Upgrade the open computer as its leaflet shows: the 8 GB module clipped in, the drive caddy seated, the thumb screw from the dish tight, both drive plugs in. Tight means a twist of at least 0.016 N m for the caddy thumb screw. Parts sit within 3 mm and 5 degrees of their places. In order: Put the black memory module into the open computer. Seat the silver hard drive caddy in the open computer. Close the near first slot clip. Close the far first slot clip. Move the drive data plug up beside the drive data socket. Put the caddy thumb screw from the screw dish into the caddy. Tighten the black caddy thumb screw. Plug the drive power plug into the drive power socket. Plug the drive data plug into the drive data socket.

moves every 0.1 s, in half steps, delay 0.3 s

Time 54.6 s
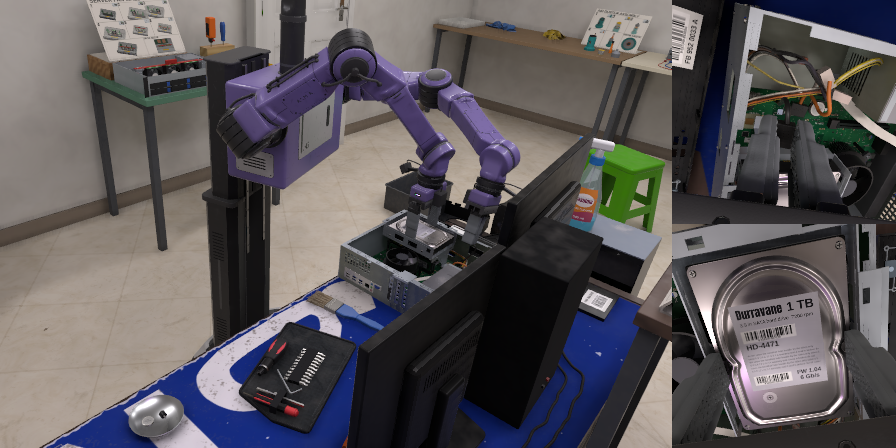C529 R568673554499600501566500575089e514560527 L596670539479595478440470426013e578599627

R498504501 L502500499
R498500501
R498494501
R497490500
hold
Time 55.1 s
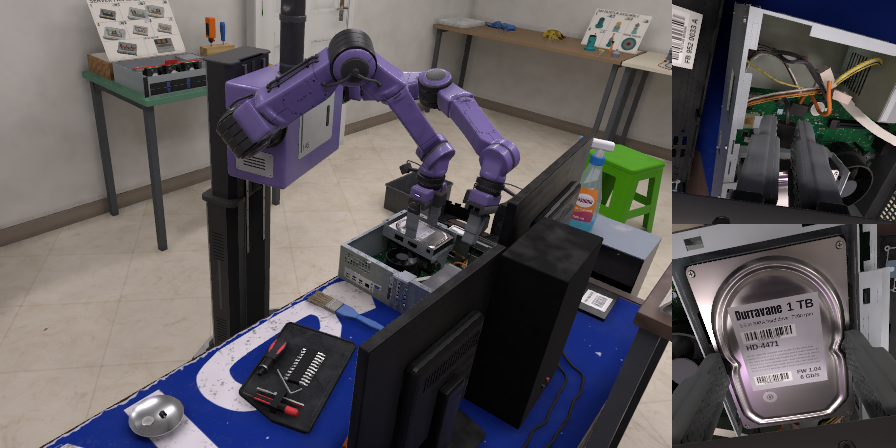C529 R568673554499600501566500575089e514560527 L596670539479595478440470426013e578599627

hold
R499494498
R499498498
R499504498
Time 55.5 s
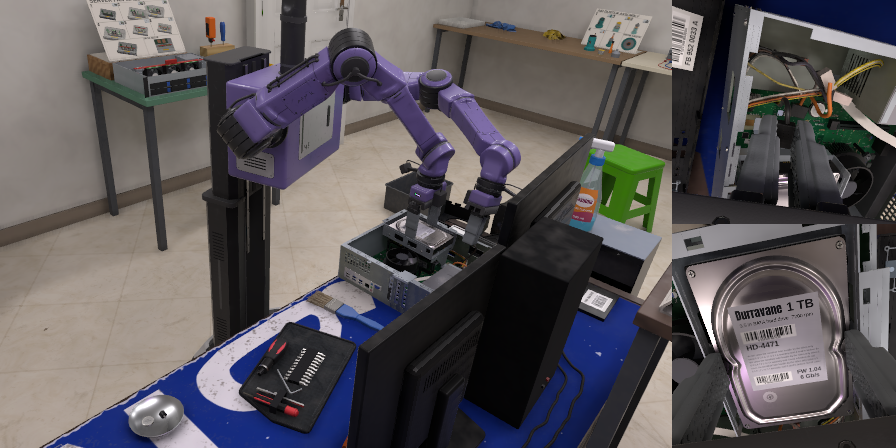C529 R568672554499600501566500575089e513560527 L596671539479595478440470426013e578599627

R500508500
R500510500
R499512498
hold
hold
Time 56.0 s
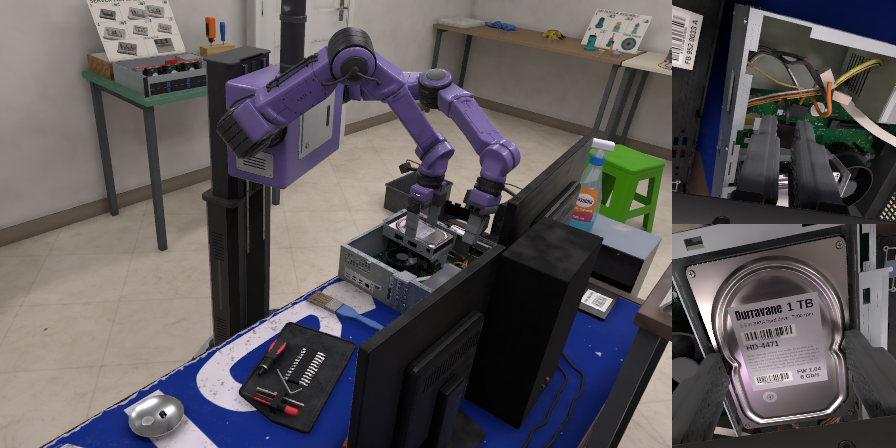C529 R568672554500600501566499575089e513560527 L596670539479595478440470426013e578599627

R499510498
hold
hold
R500504500
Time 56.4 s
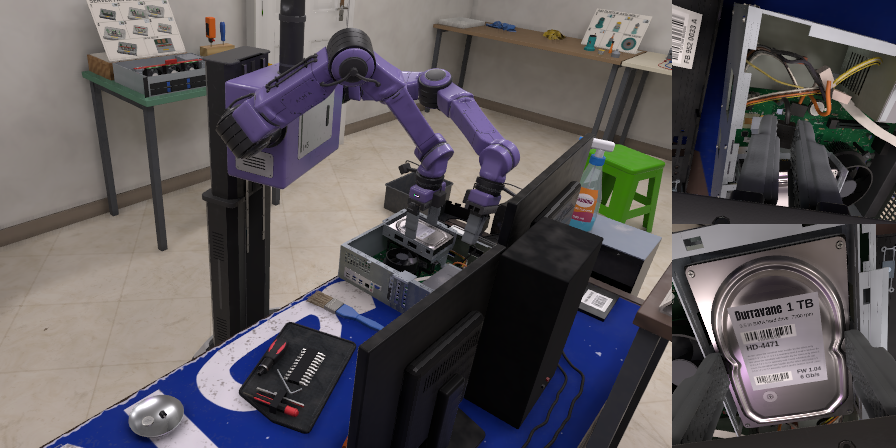C529 R568672554501600503566497575089e513560526 L596670539479595478440470426013e578599627

R500500500
R501496502
R501492502
R501490502
hold
R498494501
R498500501
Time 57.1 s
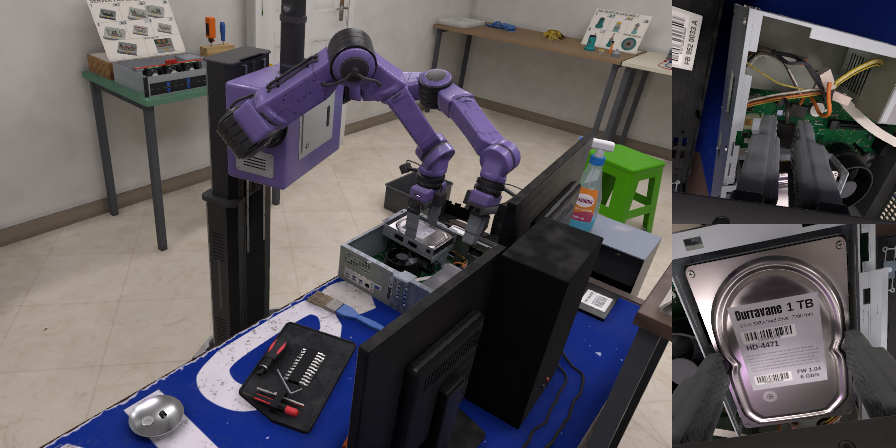C529 R568672554500600502566499575089e513560527 L596671539479595478440470426013e578599627

R500506500
R500510500
R500508500
R498508501
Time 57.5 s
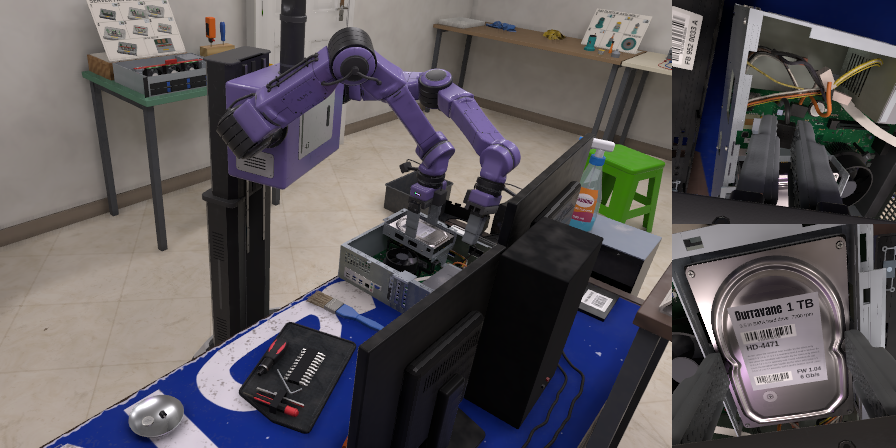C529 R569672554500600500566500575089e513560528 L596670539479595478440470426013e578599627

hold
hold
hold
hold
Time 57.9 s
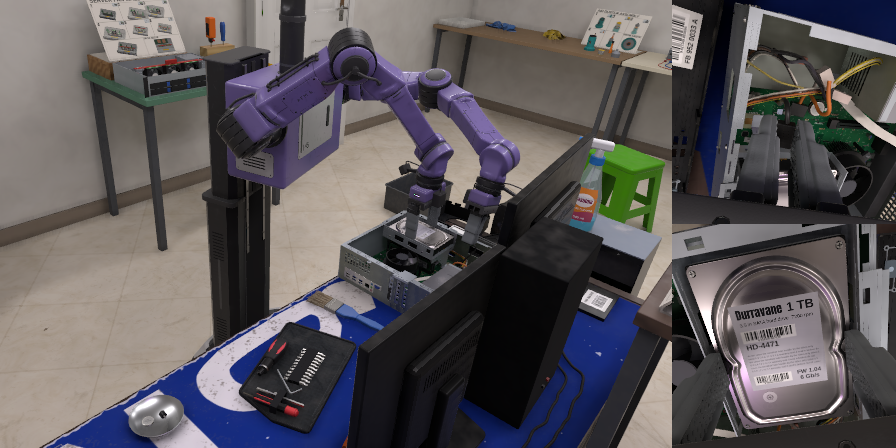C529 R569673554501600500566500575089e514560529 L596670539479595478440470426013e578599627

R500502500502500503490 L500500500498500501490
hold
R500502500502500503497
hold
R500500500
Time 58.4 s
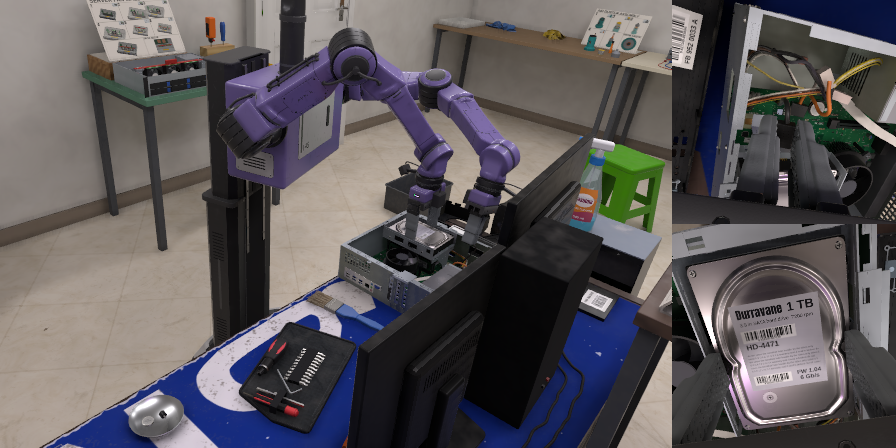C529 R569673554501600500566500575080e514560529 L596670539479595478440470426013e578599627

R500492500
R499480498
R499458496
R493442485499500498460
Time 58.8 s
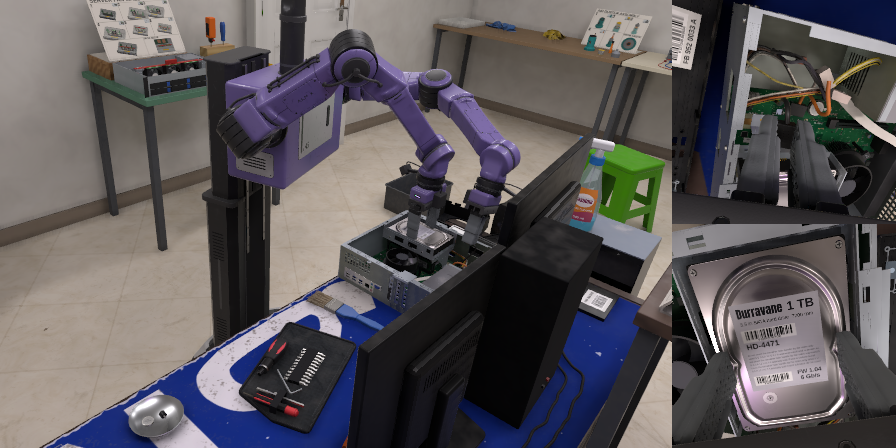C529 R569674554499600501566500575077e514561528 L596670539479595477440469426013e578599628

R476434450497502492460e443448463
R457434409497502487460e418436445 L500498500502500499500
R441442373495502481500e397432431 L498498501505500493500
R432448355495502481500 L492498503511500489500
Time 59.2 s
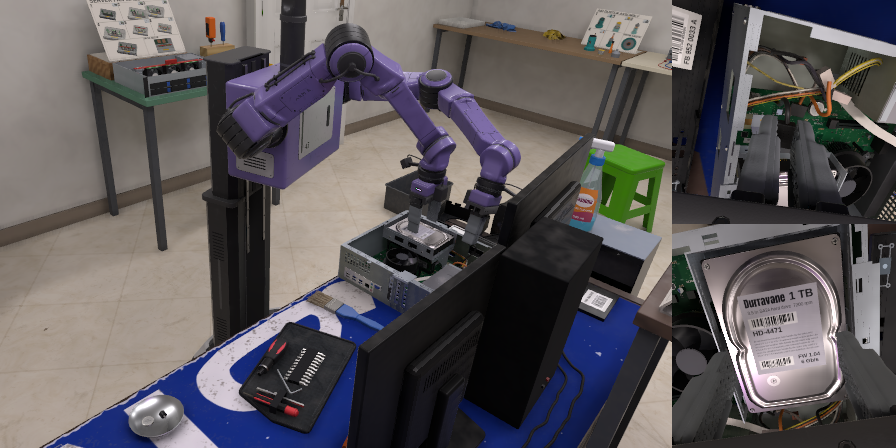C529 R568667553500600501566500575077e511558527 L596670539478595477440469426013e578599628

R426458347494502482460 L486496508524500479500
R423464347492502483465 L482494516535500470500
R420472347492502486500e382472437 L476494521543500461500
R416482345491504489500e387484441 L474492525546500459500
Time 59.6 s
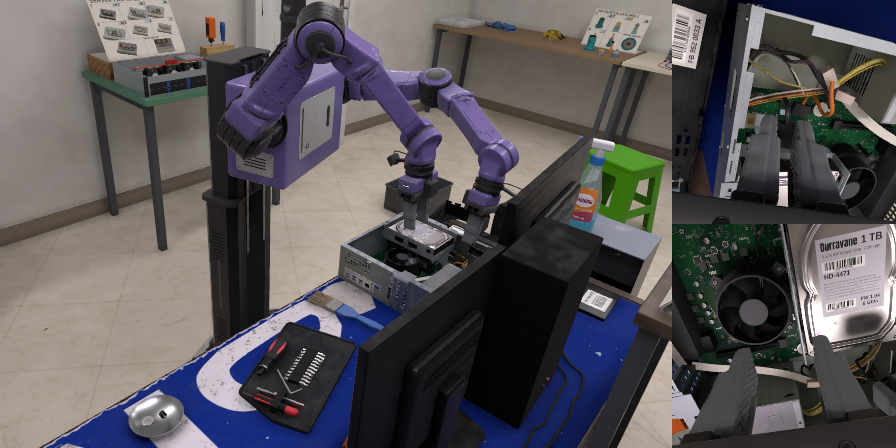C529 R561659537509600499567495574044e497548518 L596671540481596480440472425013e577598627

R413494344491504495500e398494445 L469498529540498463500
R410504347489504499500e409502455 L469504532532498472500
R416510357487504503500e425506462 L472510529
R421512374488504504500e458494502 L477512523509500493500
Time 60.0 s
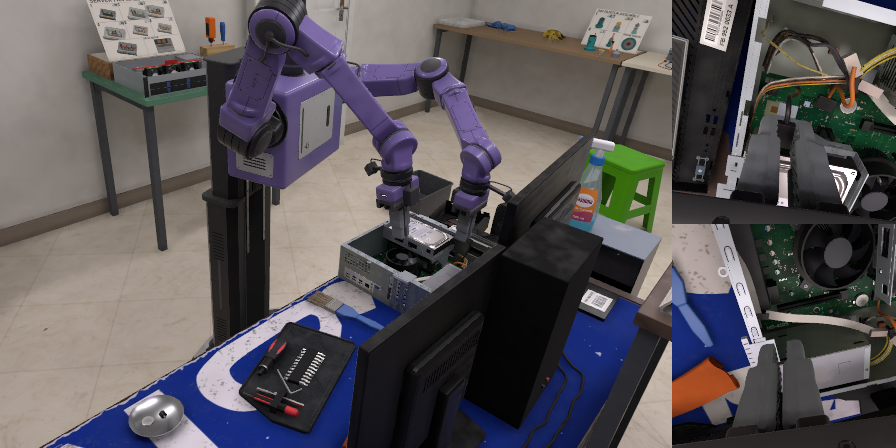C529 R547653509518598494567492573008e478542507 L592670543502600503437503422013e574590620

R425514376488504504500e495480539 L484512515
R421514367488504504500e513478549 L490510510
R413512354485504504500e508488527 L495508507
R405514350485504504500e496500498
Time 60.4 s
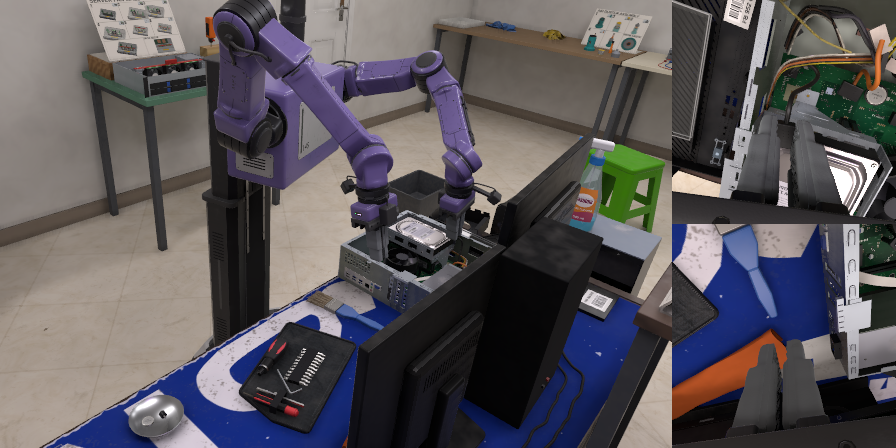C529 R533655487518598489569495572008e464543500 L588671547511598513439517423013e571585617

R395518351487504503500e487508480 L499504498500500500510
R386522358490506503500e483512472 L499502498500500500509
R378524367491506502500e480516468
R371526378491504502500e477518467
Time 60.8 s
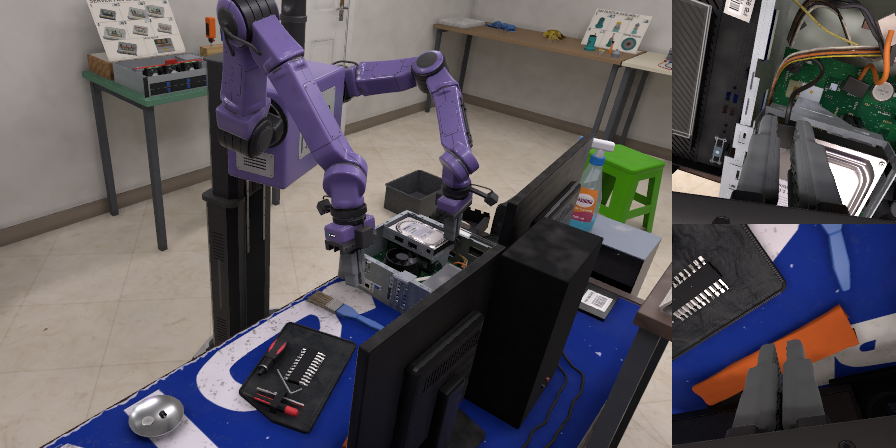C529 R520657465516597483570501571008e464540505 L587672548511598514439518423013e571585617

R364530388493504501500e476520466
R356532397494504499500e473522463
R350534407496504498500e472526461
R345536413498502497500e468530459
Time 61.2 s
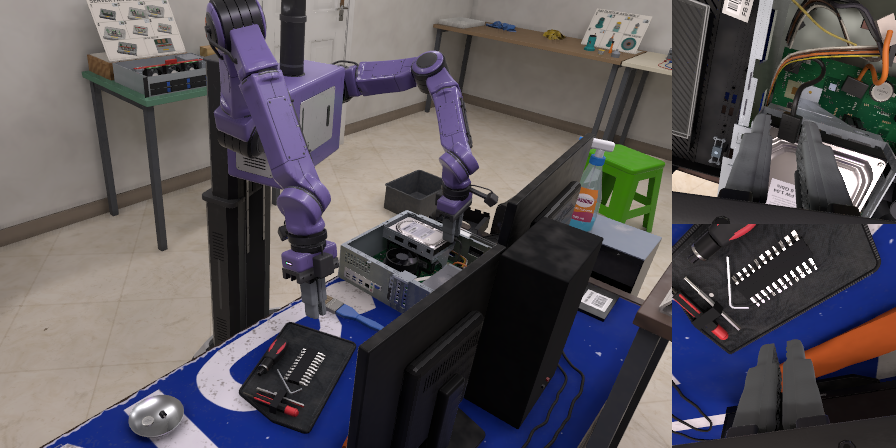C529 R503661447515597479572503570008e460543499 L587673548511598513439518423022e571585617

R342536418498502497500e465536456 L500496500
R341536421499502496500e462542451 L500488500
R343538423499502496500e459550448 L500472500
R344540424499502496500e457558445 L497452502500496503500
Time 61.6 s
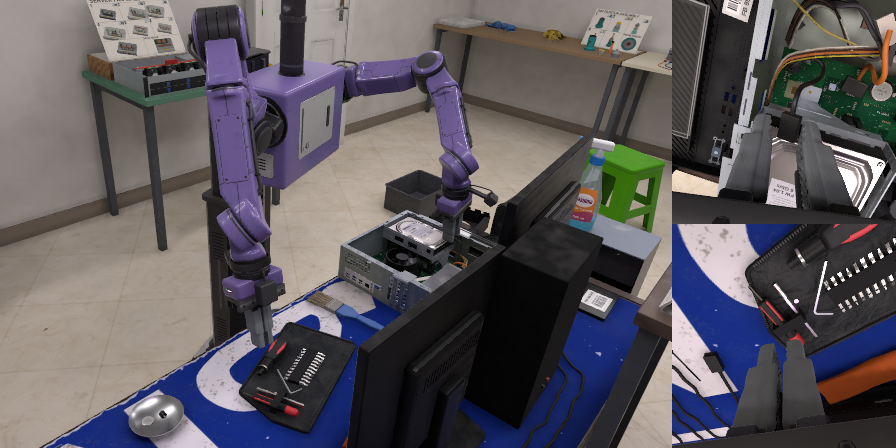C529 R478667430517596478573503568008e455547493 L587673548511598513438518423022e571585617

R357546432499502496500e464566444 L495436509499482508500
R388558448e475568446 L487426523496458521500
R424564465e487564451 L483428536493436531500
R462556481e497550464 L478432543491420540500
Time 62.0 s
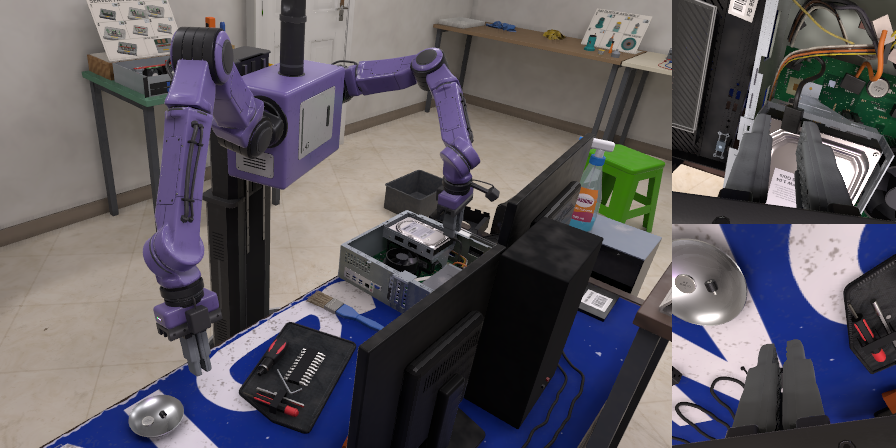C529 R453673418520595478574500568008e448555485 L587668548511599513439517422022e571583618

R484540492e501532476 L477438546492412545500
R496522498 L477440546490408546500
L478442543490408546500
L478444540492410545500
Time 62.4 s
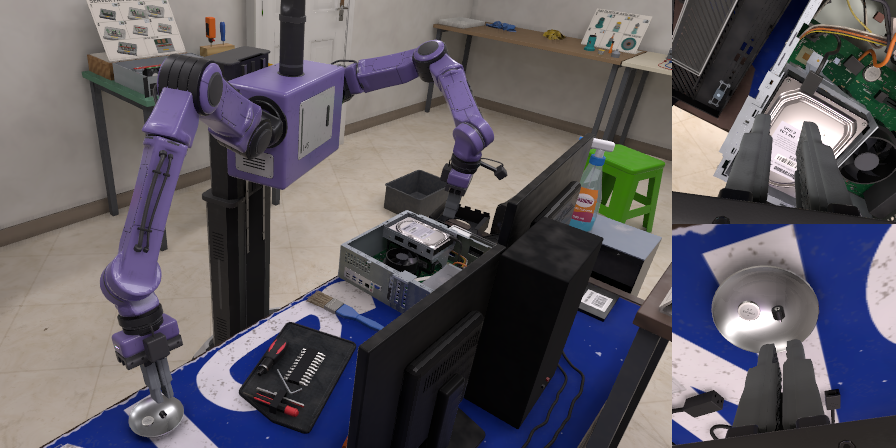C529 R440683412521595478574499567008e445565477 L584656553491599510467506406022e572580626

L480448536492420542500
L487460528493436533500
L492472519496456524500
L496486511
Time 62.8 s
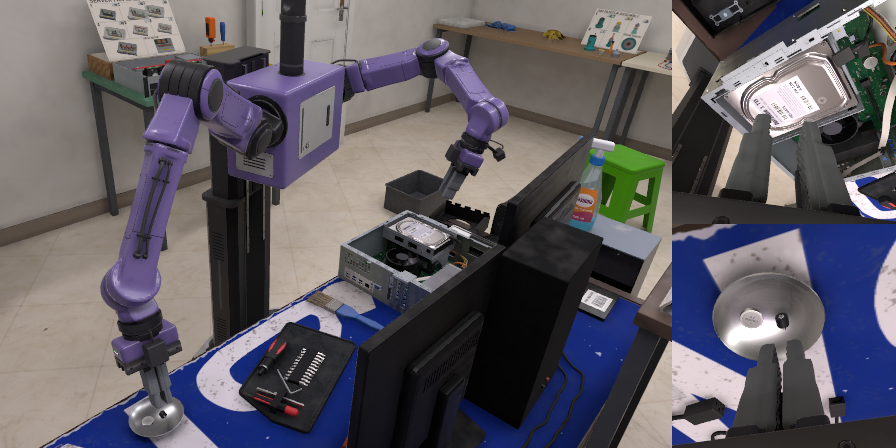C529 R440685412520595477574500567008e445567475 L580647560466594493516499401022e576581641

hold
hold
hold
hold
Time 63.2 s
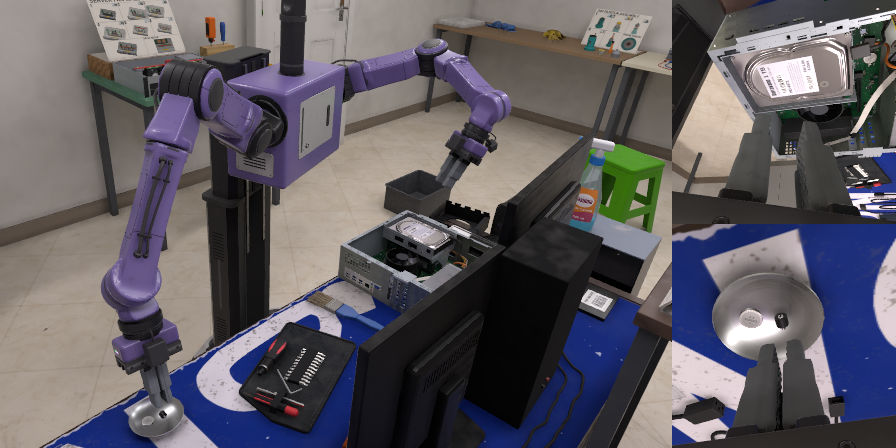C529 R440685412520595477574500567008e445567475 L579643563457589482539500408022e577583652

R504506499
R506516495e508514491
R513534490500498500500e511528481
R517546486499496498500e516540475
R516544488e514538476
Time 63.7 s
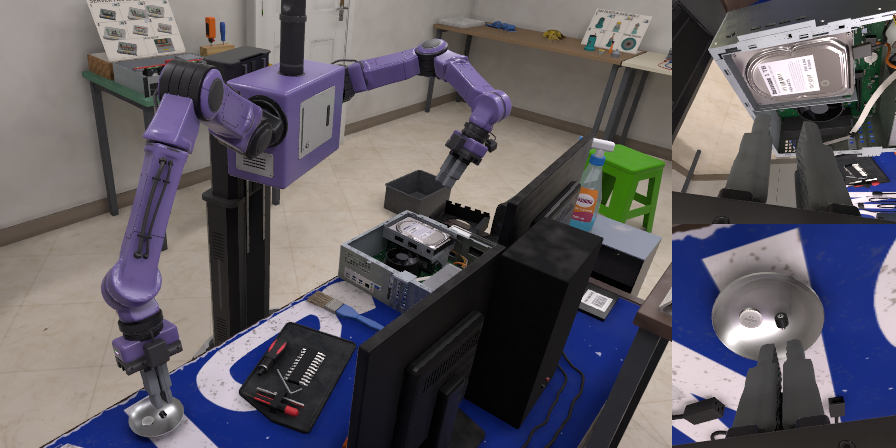C529 R440685412520595477574500567008e445567475 L579642563457588482539500408022e577583652

R511532491
R506520495500498500500
R502510499
R502506499
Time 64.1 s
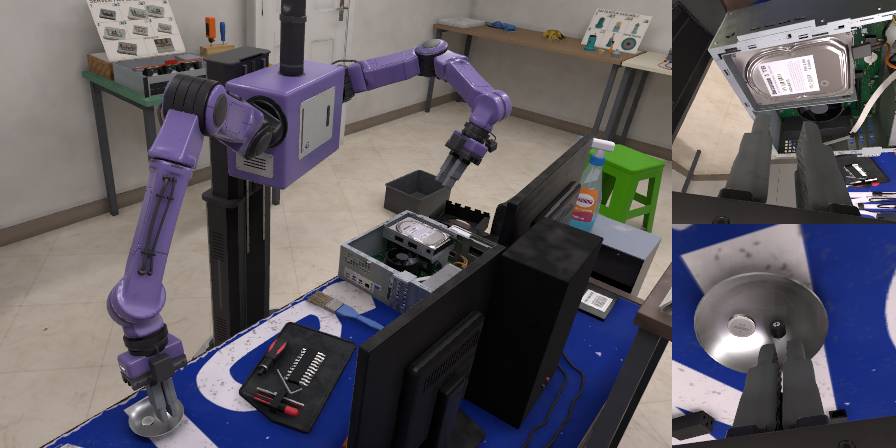C529 R443692410521595477573500568008e447572472 L579642563457588482539500408022e577583652

hold
R498502501
R495502504e507500499
hold
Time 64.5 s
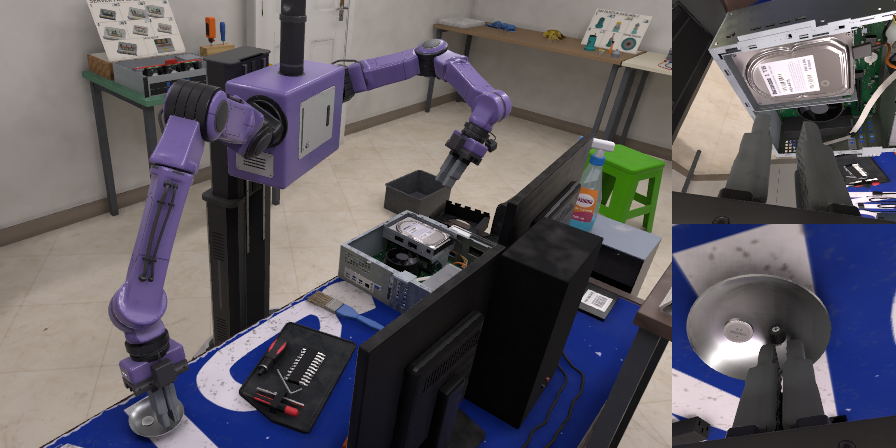C529 R443693410522595478572500569008e448575471 L579642563457588482539500408022e577583652

hold
hold
hold
hold
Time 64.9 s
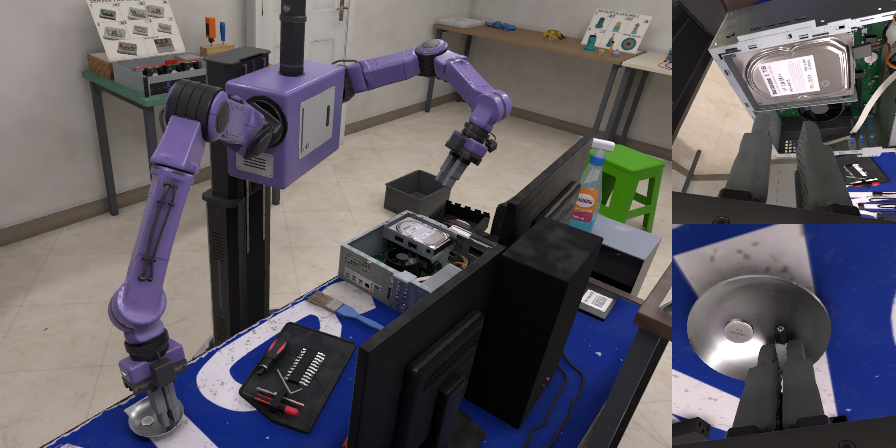C529 R443693410522595477572500569008e448575470 L579643563457588482539500408022e577583652

R500500500500500500493
hold
hold
hold
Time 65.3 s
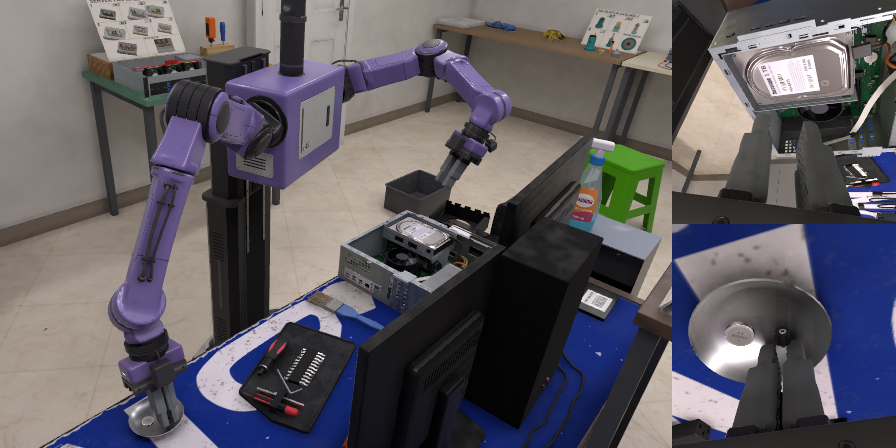C529 R443694410522595478572500569007e448575470 L579642563457588482539500408022e577583652

R500500500
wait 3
R500492500
R500482500
R500462500
R505446503500496503500
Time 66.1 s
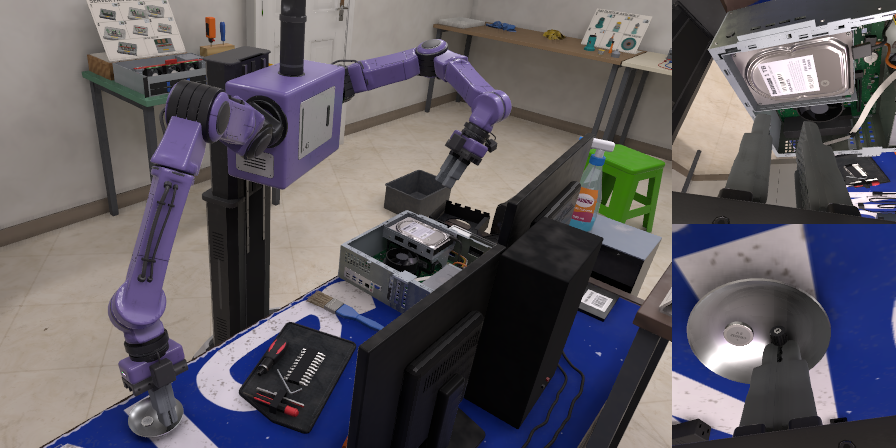C529 R443694410522595478572500569002e448575470 L579642563457588482539500408022e577583652

R528434513496482508500
R557430527495464517500
R592436542490440526500
R617444555489422534500
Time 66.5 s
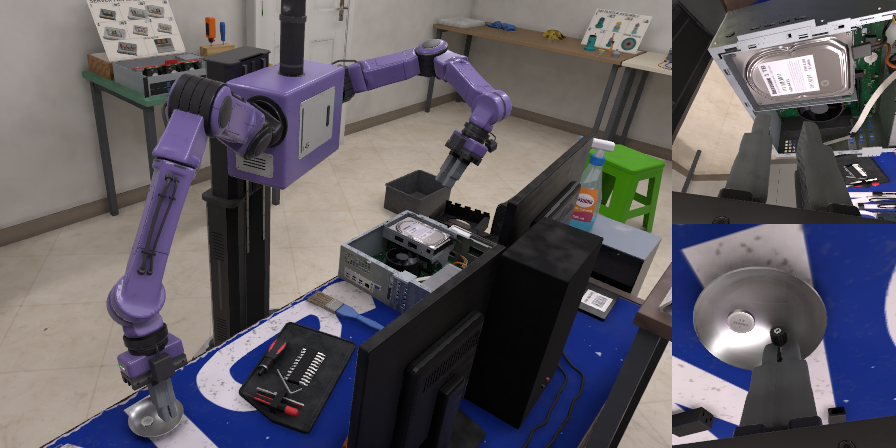C529 R443689410521595478572500569002e450571472 L579642563457588482539500408022e577583652

R635450562484410538500
R643454566484406538500e602442572
R646456566482402535500e593448577
R647458568482400532500
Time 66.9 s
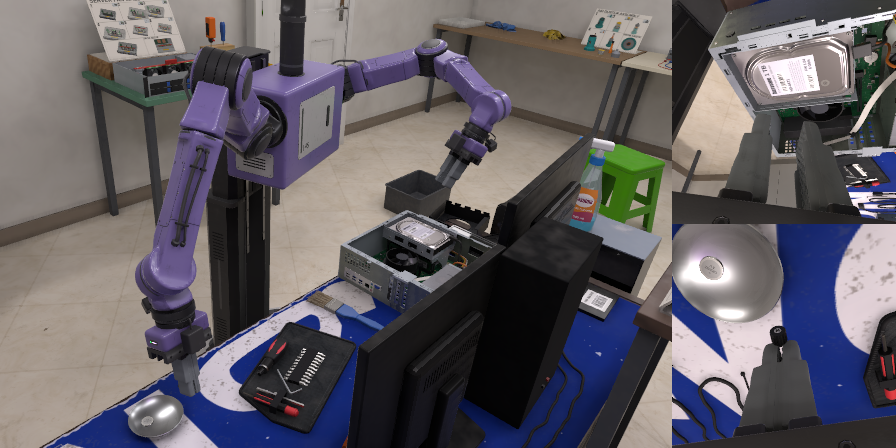C529 R455679415516596478551511585002e459560479 L579642563457588482539500408022e577583652

R649458566483396526500
R650458568483394524500
R651460569483392521500
R652462571484390518500
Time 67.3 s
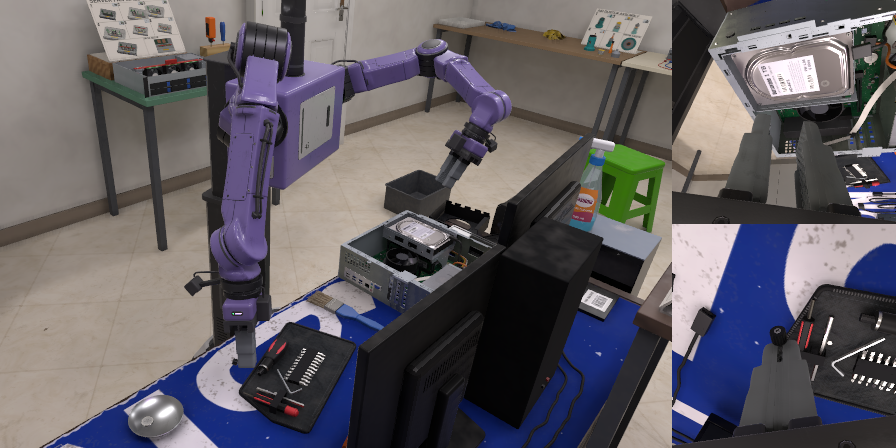C529 R478671425508596475497526597002e475552490 L579642563457588482539500408022e577583652

R651462575482390516500
R647464583481390515500
R640464594481390515500e508480552
R633466604481390512500e506482549
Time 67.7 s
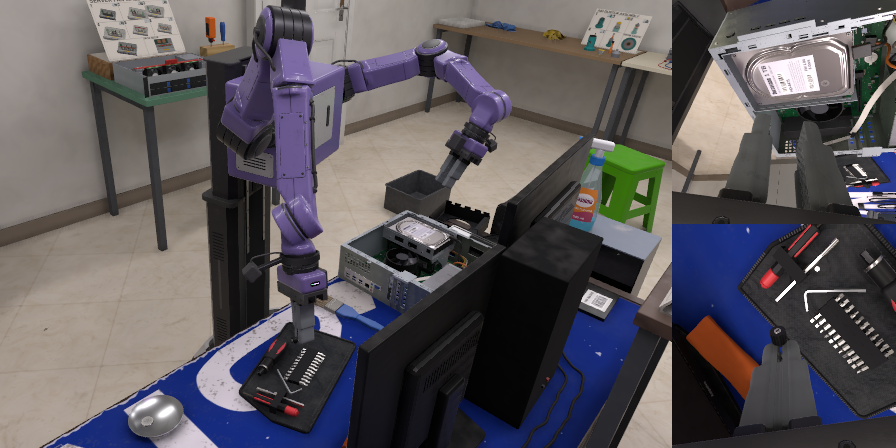C529 R499666435511595471447530579002e482546502 L579642563457588482539500408022e577583652

R626466615481392512500e500482548
R619468623480394510500e497482545
R611470632480396510500
R603472638479398509500
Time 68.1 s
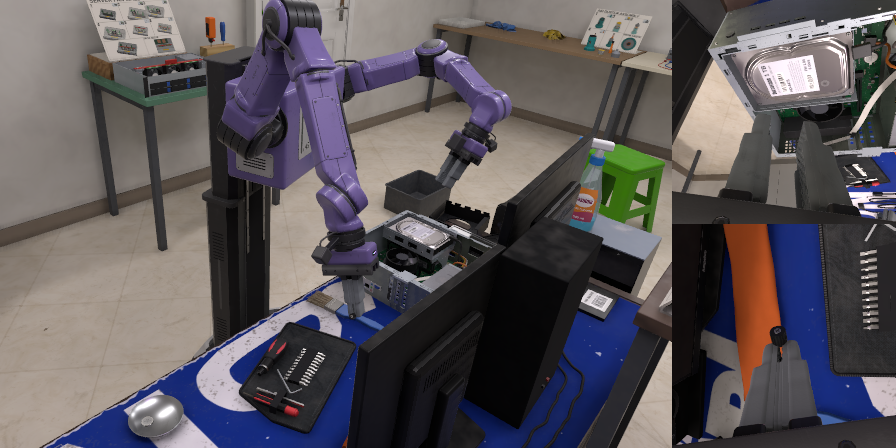C529 R525659450521594472407528522002e484543511 L579642563457588482539500408022e577583652

R595474644479398506500
R586478648481400502500e477490506
R574482653482402496500e473492491
R562486657483404491500e472496481
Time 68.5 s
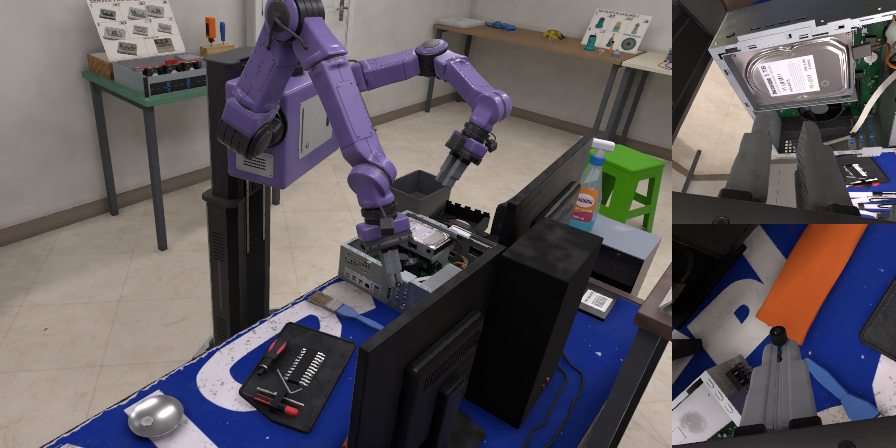C529 R544654470530592476409520464002e484540519 L579642563457588482539500408022e577583652

R549490660483408485500e480496485
R538494661484412480500e488498494
R526498665489416476500
R517502667492416473500
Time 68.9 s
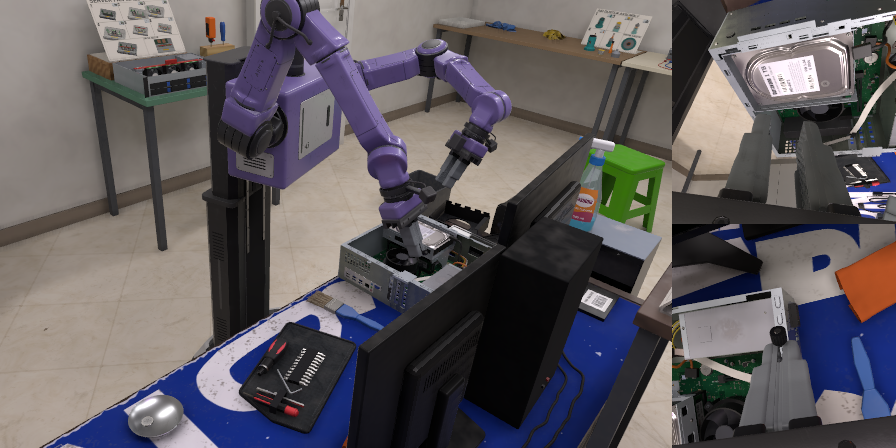C529 R556652494540590485442513420002e482539520 L579642563457588482539500408022e577583652

R511504669492418473500
R509506666493420472500
R514508660493428475500
R524510647496438478500e543514565
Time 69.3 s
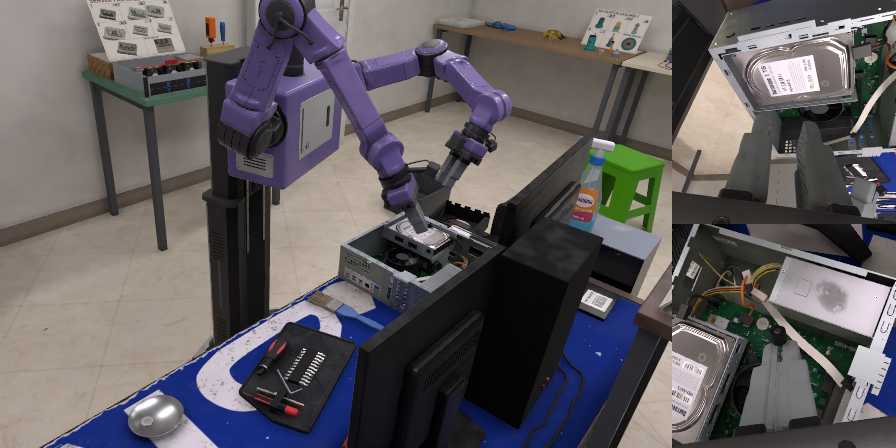C529 R562651517553585497481508402002e481539522 L579642563457588482539500408022e577583652

R538512620498458484500e549520556
R549514591500476490500
R548514561
R537510540
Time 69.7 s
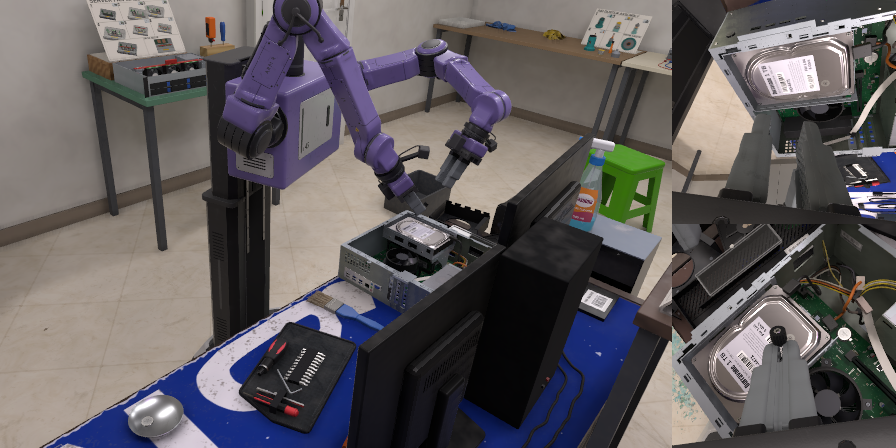C529 R564653546561577520529502404002e486539534 L579642563457588482539500408022e577583652

R523506523
hold
hold
R502498499
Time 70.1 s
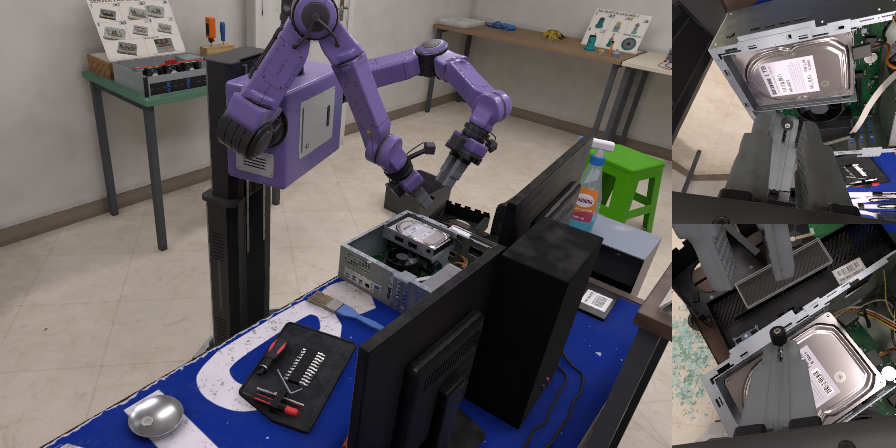C529 R571655559561574526539500408002e493543541 L579643563457588482539500408022e577583652

hold
hold
L496504498498500501503
L492512496
L487526493498500504500
